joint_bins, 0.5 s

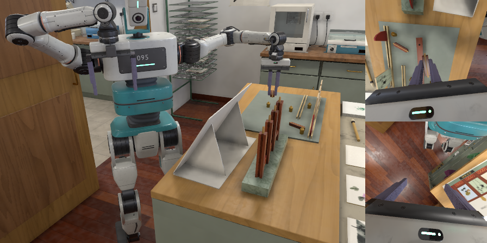R joints 131 38 -96 110 -53 97 -107, 346 -135 328, 0 0 -100, 0 100 0, 128. L joints 83 125 -79 104 -83 92 -50, 175 622 160, 4 -2 -100, -50 -86 0, 19. Torso joints 396. Base. Camera 1392 -183 663, -87 24 -42, 28 96 -3

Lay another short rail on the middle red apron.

128 128 128 128 128 128 128 255 125 78 170 148 136 157 199 1 127 128 128 128
